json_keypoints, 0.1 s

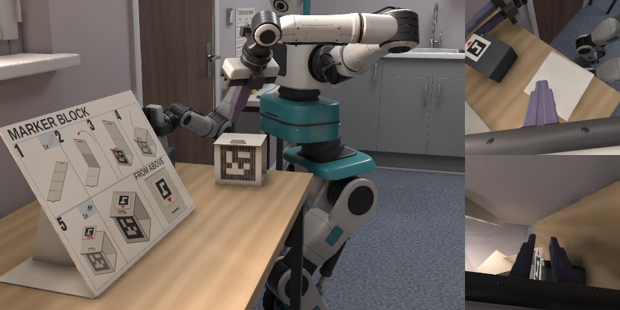R 644 85 877, 83 53 -17, -15 -9 -99, 27. L 403 303 980, 7 -54 -84, -99 -12 -1, 0. Base. Camera 944 1543 1244, -38 -89 -26, -92 40 0
{"right": {"points": [544.3, 21.1, 898.1, 647.1, 87.2, 900.4, 640.3, 83.0, 854.4]}, "left": {"points": [395.0, 367.5, 1080.9, 393.6, 302.1, 979.8, 413.4, 304.5, 979.9]}, "base": [0.0, 0.0, 0.000]}

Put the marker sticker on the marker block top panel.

{"right": {"points": [546.8, 32.0, 897.9, 649.6, 98.1, 900.4, 642.9, 93.9, 854.4]}, "base": [-0.1, 0.0, 0.000]}
